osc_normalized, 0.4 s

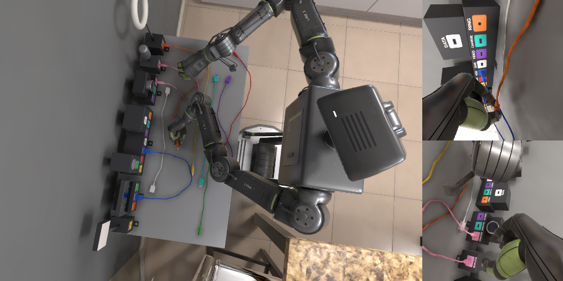R 508 -272 156, 62 -29 -73, 43 90 1, 20, tips 15 22 124, 15 71 125, 6 44 74, -10 40 66, -21 39 59. L 502 21 44, -10 80 -59, -99 -15 -4, 0, tips 14 -36 125, 16 -59 127, 7 -44 66, -10 -41 59, -21 -40 53. Base. Camera 340 145 1131, 2 -14 -99, -99 -15 1

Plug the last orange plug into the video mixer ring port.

[0.000, 0.000, 0.000, 0.000, 0.000, 0.000, 0.57, 0.000, 0.000, 0.000, 0.000, 0.000, 0.000, 0.000, 0.000, 0.000, 0.000, 0.000, 0.000, 0.000, 0.000, 0.000, 0.017, -0.020, 0.078, 0.002, 0.003, -0.092, 1.00, 0.000, 0.000, 0.000, 0.000, 0.000, 0.000, 0.000, 0.000, 0.000, 0.000, 0.000, 0.000, 0.000, 0.000, 0.000, 0.000, 0.000, 0.000]
